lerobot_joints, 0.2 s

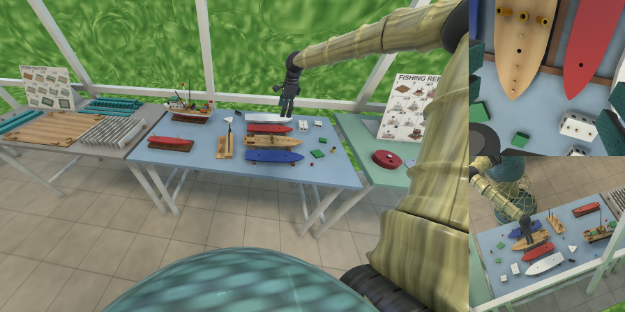R joints 135 35 24 83 -46 -66 -57, 842 -402 987, 0 0 -100, 96 -29 0, 112. Torso joints 558. Base. Camera 131 -15 1409, 70 -12 -71, -16 -99 0
{"j1.pos": 134.9, "j2.pos": 34.7, "j3.pos": 24.3, "j4.pos": 82.7, "j5.pos": -46.1, "j6.pos": -66.0, "j7.pos": -56.5, "grip.pos": 100, "t1.pos": 557.5, "forward.pos": 0.0, "left.pos": 0.0, "turn_left.pos": 0.0}

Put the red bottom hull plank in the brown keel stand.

{"j1.pos": 135.0, "j2.pos": 34.7, "j3.pos": 24.2, "j4.pos": 82.8, "j5.pos": -46.1, "j6.pos": -66.1, "j7.pos": -56.5, "grip.pos": 100, "t1.pos": 557.6, "forward.pos": 39.0, "left.pos": 0.6, "turn_left.pos": 1.9}
